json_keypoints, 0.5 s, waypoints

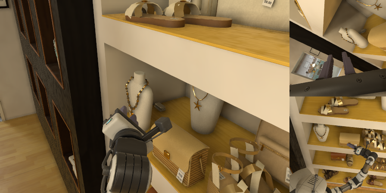R 641 184 251, -32 95 -5, 66 18 -73, 24. Camera 813 -326 555, -22 88 -42, 97 24 0
{"arm": {"points": [679.1, 69.8, 256.9, 626.5, 179.4, 267.2, 655.8, 187.6, 235.1]}}

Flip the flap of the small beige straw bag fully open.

{"arm": {"points": [652.9, 102.4, 224.8, 658.5, 218.1, 192.0, 674.6, 212.6, 181.4]}}
